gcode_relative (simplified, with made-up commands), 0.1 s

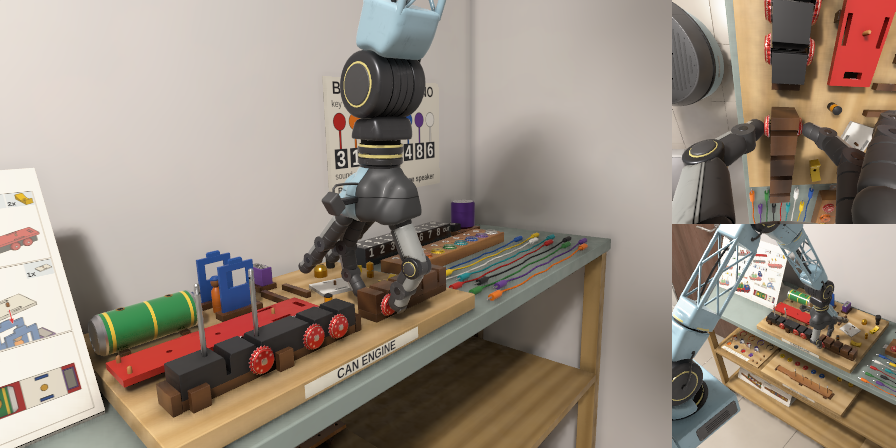R 699 0 67, 8 1 -100, 99 13 9, 50, tips 0 -38 176, 30 122 159, 0 35 178, -30 124 157. Camera 229 402 280, 80 -57 -19, -59 -81 -6

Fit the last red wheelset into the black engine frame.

G91 G1 X0.0 Y0.0 Z0.0 A0.0 B0.0 C0.0 S32.9
M100 (thumb) 0.0 5.7 -1.9
M100 (index) 0.0 -2.4 2.2
M100 (middle) 0.0 -10.9 -3.9
M100 (ring) 0.0 -0.9 1.1
